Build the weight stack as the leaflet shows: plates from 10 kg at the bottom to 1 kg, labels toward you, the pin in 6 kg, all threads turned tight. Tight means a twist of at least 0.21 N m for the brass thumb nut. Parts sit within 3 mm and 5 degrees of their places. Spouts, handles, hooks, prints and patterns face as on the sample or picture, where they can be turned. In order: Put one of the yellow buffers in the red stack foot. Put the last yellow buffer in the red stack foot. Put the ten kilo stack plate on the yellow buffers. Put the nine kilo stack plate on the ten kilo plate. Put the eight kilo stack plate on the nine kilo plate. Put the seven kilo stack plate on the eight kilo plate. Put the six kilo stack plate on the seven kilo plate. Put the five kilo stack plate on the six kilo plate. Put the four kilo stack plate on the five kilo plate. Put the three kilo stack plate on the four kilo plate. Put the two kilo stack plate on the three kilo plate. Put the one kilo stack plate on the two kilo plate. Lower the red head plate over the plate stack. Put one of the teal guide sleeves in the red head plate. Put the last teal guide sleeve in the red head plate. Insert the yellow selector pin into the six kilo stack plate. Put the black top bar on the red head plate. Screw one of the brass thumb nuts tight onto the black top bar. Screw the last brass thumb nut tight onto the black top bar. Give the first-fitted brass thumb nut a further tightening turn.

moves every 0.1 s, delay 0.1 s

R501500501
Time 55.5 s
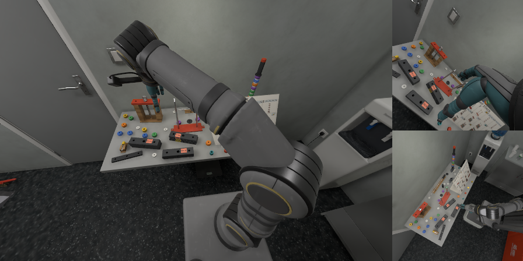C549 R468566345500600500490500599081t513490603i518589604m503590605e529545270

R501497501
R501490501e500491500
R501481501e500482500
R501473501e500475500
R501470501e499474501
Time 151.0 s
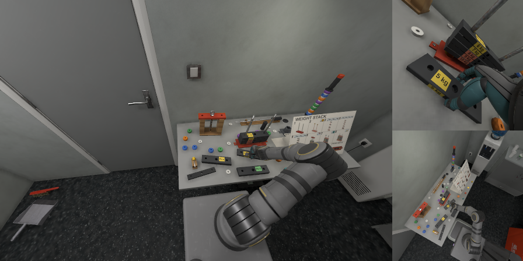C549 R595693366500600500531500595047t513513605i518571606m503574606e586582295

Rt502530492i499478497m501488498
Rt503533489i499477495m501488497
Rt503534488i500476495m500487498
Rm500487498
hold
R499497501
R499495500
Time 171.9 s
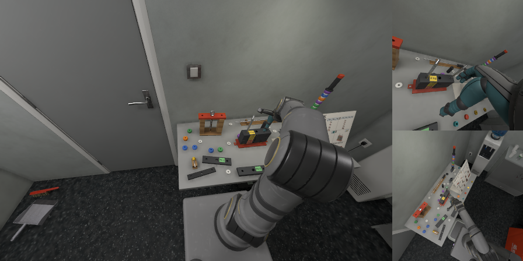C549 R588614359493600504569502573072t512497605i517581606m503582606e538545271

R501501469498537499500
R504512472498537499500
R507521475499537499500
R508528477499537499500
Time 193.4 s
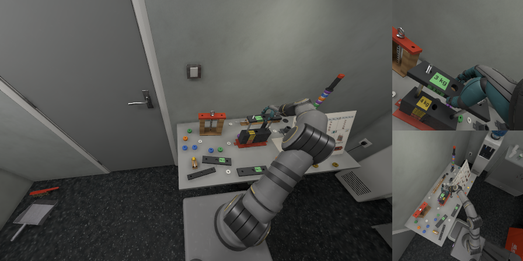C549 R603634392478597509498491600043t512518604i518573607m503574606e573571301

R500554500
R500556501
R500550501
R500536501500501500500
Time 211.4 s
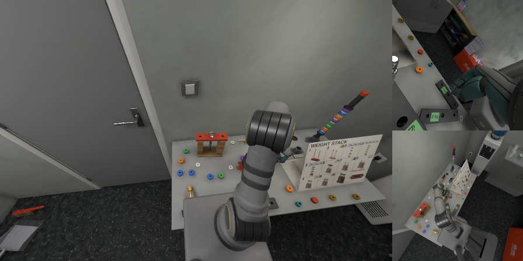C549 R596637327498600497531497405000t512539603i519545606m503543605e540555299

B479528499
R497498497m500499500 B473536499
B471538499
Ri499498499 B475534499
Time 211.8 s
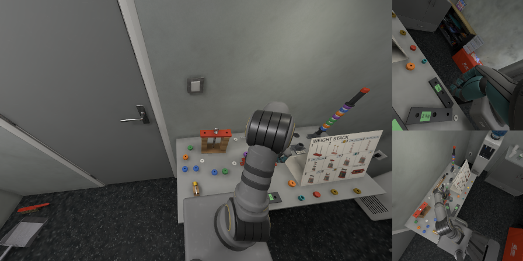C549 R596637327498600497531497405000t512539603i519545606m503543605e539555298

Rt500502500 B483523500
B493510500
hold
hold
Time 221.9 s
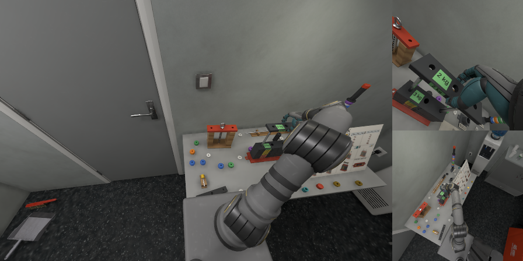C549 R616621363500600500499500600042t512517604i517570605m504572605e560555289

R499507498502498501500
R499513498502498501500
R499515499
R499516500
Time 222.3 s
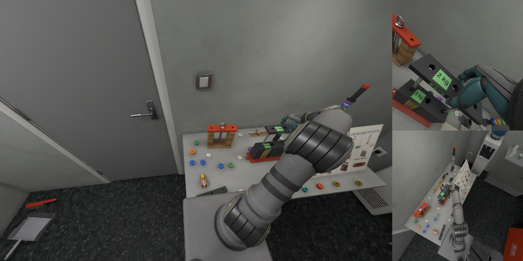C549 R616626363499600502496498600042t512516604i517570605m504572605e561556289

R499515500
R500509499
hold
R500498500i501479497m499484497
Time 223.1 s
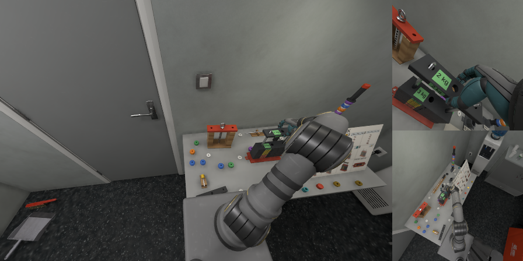C549 R616631363499600502496497600042t513517604i518570605m504572605e563557290

R499541500
R499550500
R499550500
R499544501
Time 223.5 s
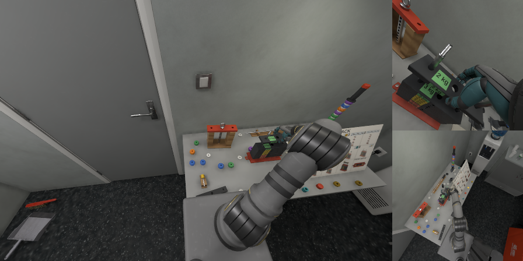C549 R616647363498600502496498600042t513516605i518570606m503572605e567561293

R499531501
R499519501
R499508501
hold
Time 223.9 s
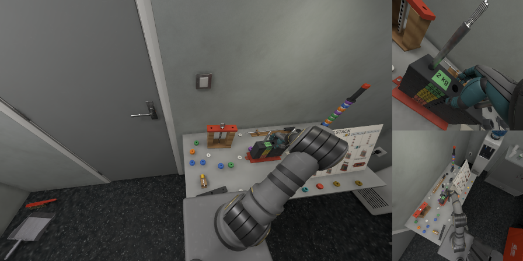C549 R616658363498600503496497600042t513516605i518570606m503572605e572566295

hold
R500502501t502526492i500485498m499489498
R500501500t500509499i500495500m500496500
R500500500t500499500i500501500m500501500
R500497499t500499500i500502500
R500487498t500499500i500502500m500502500
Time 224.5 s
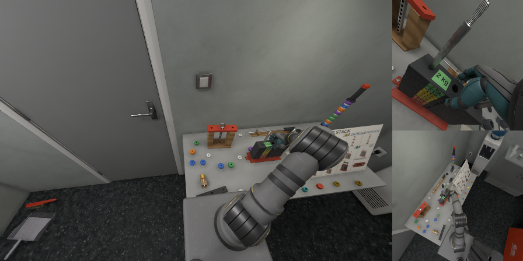C549 R616658363498600503496497600047t513513605i518572606m503574606e573566295

R499474496500502500500t500499500i500502500m500502500
R496459489500510500500t500494500i500504500m500505500
R493449481500518500500t500486500i500510500m500510500
R490443475499524500500t500485500i500510500m500511500
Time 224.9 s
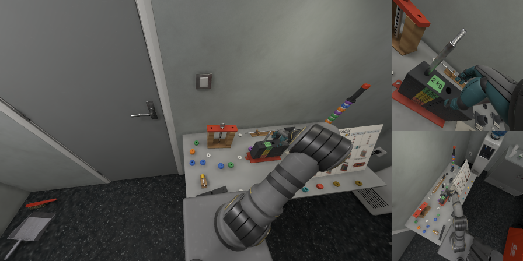C549 R615648361498600503503497600054t513510605i518576606m503577606e568562293

R489442472499528500500m500506500
R489443471499530500500i500500499m500501500
R490446470499532501500t500499500i500497500m500497500
R493455468499534501500m500496500
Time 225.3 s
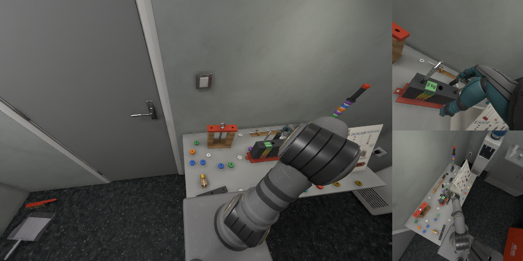C549 R611627351499600502537498593074t513497605i518582605m503585606e551549282

R496467468499536501500
R500481468499537500500
R503493469499537500500
R505503470499537500500
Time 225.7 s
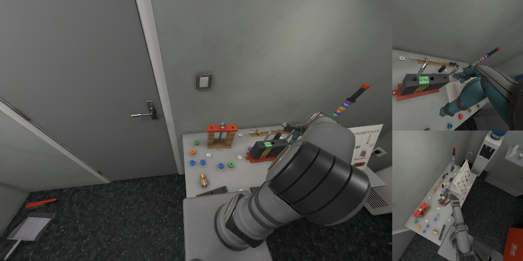C549 R610616337499600502577499564072t513497605i518581606m503582606e538545267

R507510471499537500500
R508517471499537500500
R509522472500537500500
R509527473500537500500
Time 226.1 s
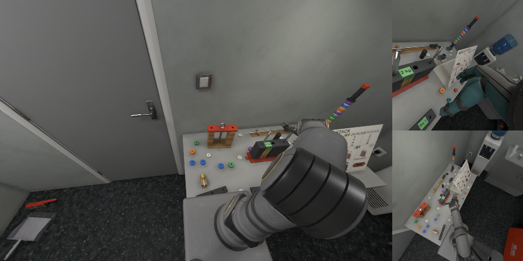C549 R612622327500600502597500523072t513497605i518581606m503581606e536545266

R508529474500538500500
R506532476499538500500
R503534478499537500500
R501536480499537499500
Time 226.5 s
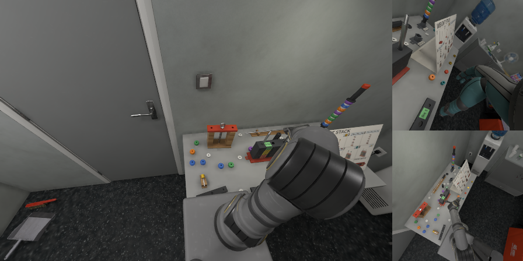C549 R614631318500600501598500482072t513497605i518581606m503581606e539545270

R498538483500537499500
R495541486500537500500
R493543488500537500500e530515530
R489546492500537500500
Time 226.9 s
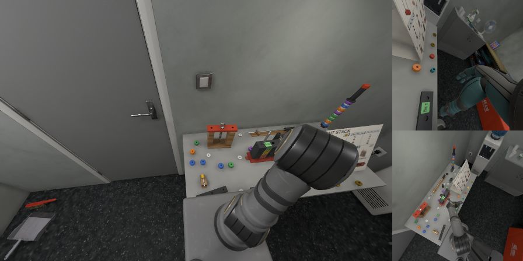C549 R613648311501600501576500435072t513497605i518581606m503581606e551549283

R486549494500537500500
R483551497500537501500
R482553498500537501500
R481553498500537501500
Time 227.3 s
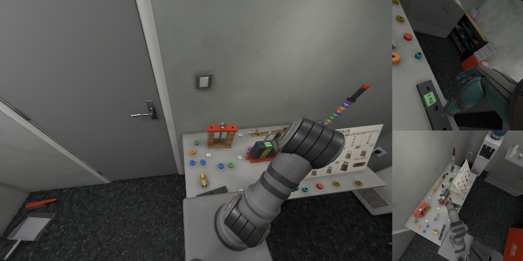C549 R608664310500600500544500410072t513497605i518581606m503581606e559556292

R482553498500535500500e528536527
R486550498500528500500
R490544499500519500500
R494529500500510500500
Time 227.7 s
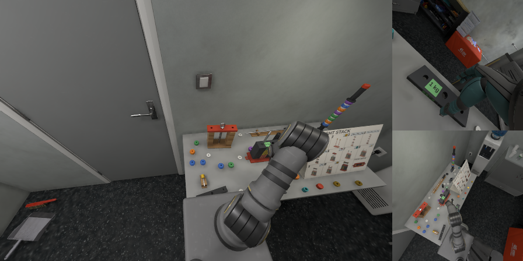C549 R602685309500600500503500400072t513497605i518581606m503581606e571572304

hold
hold
hold
R501506500t500501500i500498500m500498500
R501513500t500504500i500496500m500496500
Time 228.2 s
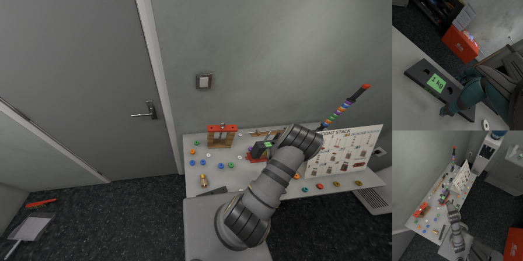C549 R601688309500600500499500400072t513497605i518581606m503581606e572575305

R500514500i500496500
R500511500t500503500i500496500m500496500
R500506501t500503500i500496500m500496500
Rt500503500i500496500m500496500
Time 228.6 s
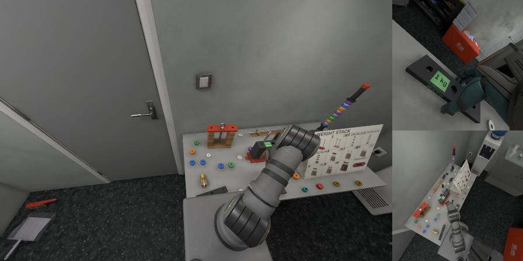C549 R601693309500600500499500400063t513501605i518576606m503577606e573578307

Rt500503500i500496500m500495500
Rt500503500i500496500m500495500
Rt500503500i500496500m500498500
Rt500503500i500496500m500501500
Rt500503500i500501500
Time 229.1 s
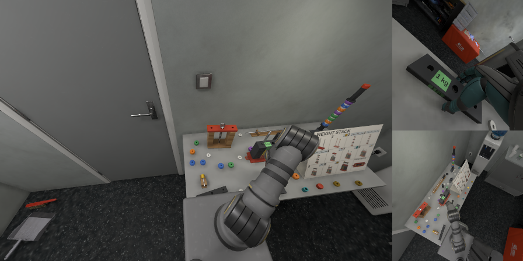C549 R601693309500600500499500400053t513507605i518571606m503574606e573578307

Rt500503500i500501500
Rt500503500
Rt500503500
Rt500503500
Rt500503500
Rt500503500
Rt500504500
hold
Rt500505499i500496500m500498499
Rt501518496i500487499m500493499
Rt503530491i499479497m500488498
Rt503532489i499478496m500488498
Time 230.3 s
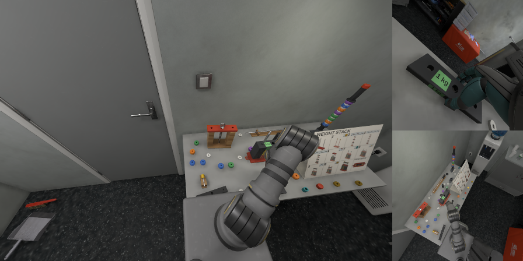C549 R601693309500600500499500400044t513515604i518569605m503572605e573578307

Rt503534488i499476494m500486497
Rm500485497
Ri500476495
hold
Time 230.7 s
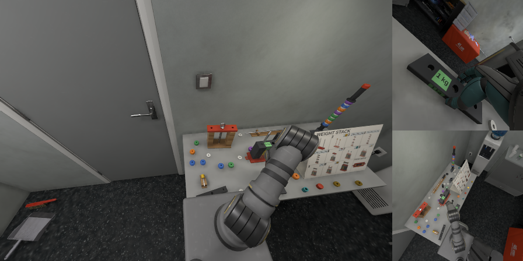C549 R601693309500600500499500400042t513515604i517568605m503572605e573578307

Rt503532489i500478496m501487498
Rt502524494i500484498m501490499
R500498500
R500497500
R500494500
R500491500t502528491i500481496m500489498
R500487500t503532490i499479496m500488498
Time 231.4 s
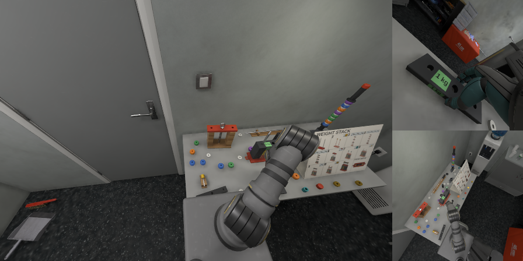C549 R601693309500600500499500400043t513514605i518568605m504571605e573578307

R500483500t503535488i499477495m500486497
R501471500500497500500
R503462501500493500500e490475484
R507453501500484500500
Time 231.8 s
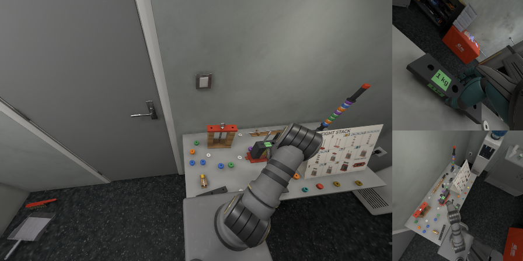C549 R602684309500600500503500400042t513515605i518568605m504571605e570571304

R511449502501474500500
R513445503501467500500
R513445504500464500500
R513445505500463500500
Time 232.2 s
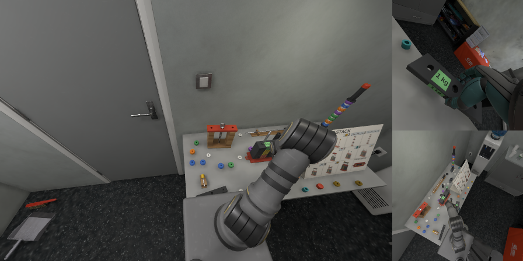C549 R606666310500600501539501408042t513515605i518568605m504571605e561558294

R512445507500463500500
R511445509500464500500
R510445512500464500500
R509444514500464500500
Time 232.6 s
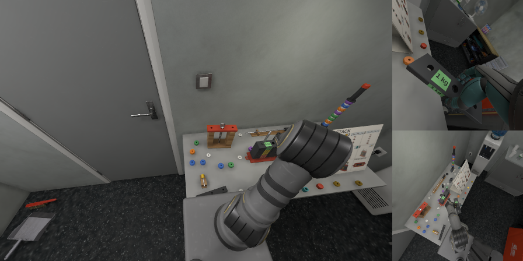C549 R610647313499600501576502435042t513515605i518568605m504571605e550549282

R508444516500464500500
R506444518500464500500
R505444520500464500500
R504447522500463501500
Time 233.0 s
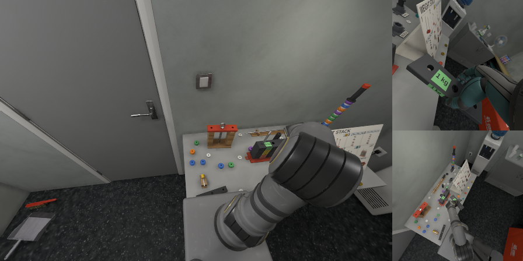C549 R613630318498600501595502469042t513515605i518568605m504571605e542546273

R503452524500463500500
R503460526500463500500
R503467527500464500500
R503475528501464500500
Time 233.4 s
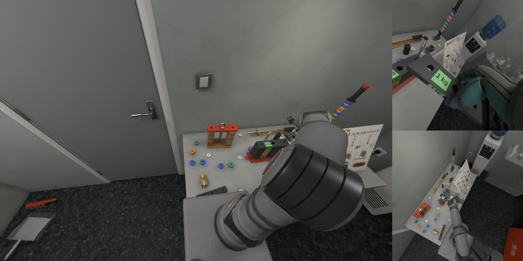C549 R614613328497600499598503520042t513515605i518568605m504571605e536545267

R502481530501463499500
R502488530501463499500
R501493532501463499500
R501498532501463499500
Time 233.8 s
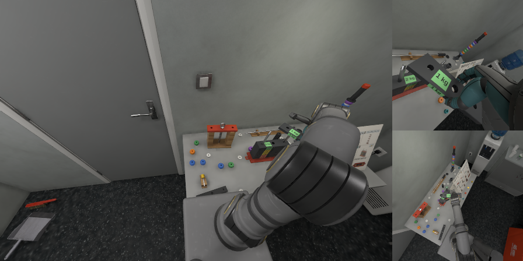C549 R615609339498600499579502562042t513515605i518568605m504571605e540545270

R501501533501463499500
R501505533501463499500
R501507534501464499500
R500509534502464499500e533512523
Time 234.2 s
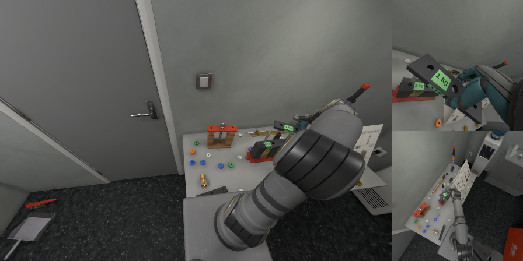C549 R616611351499600499543501590042t513515605i518568605m504571605e548548278

R500510534502464500500
R500512528502469500500
R500514521502476500500
R499513513501486500500
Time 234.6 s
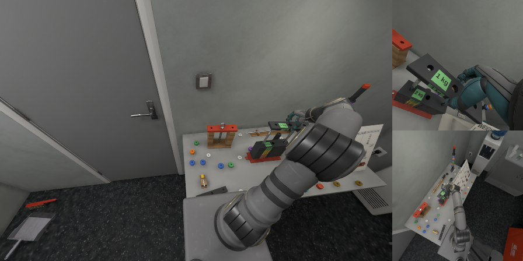C549 R616616360500600500508500600042t513515605i518568605m504571605e557552284

R499510506501493500500
R499505502500497500500
hold
R499498500
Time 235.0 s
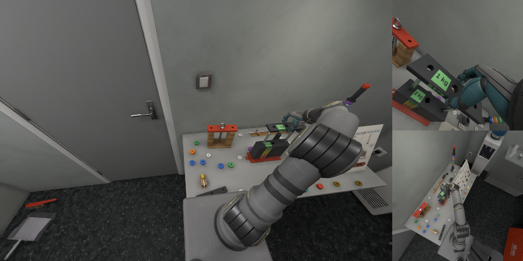C549 R616620363500600501498499600042t513515605i518568605m504571605e562555287

hold
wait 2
R499502500
R499508500501499501500
R499514500
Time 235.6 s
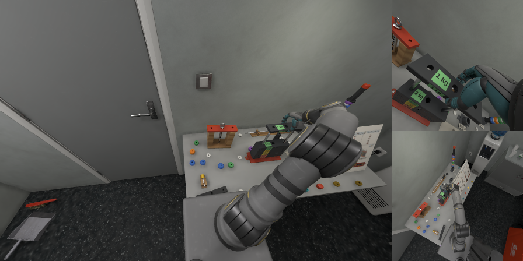C549 R616622363499600501498499600042t513515605i518568605m504571605e563555287

R500516500
R500516500
R499515500
R499509500
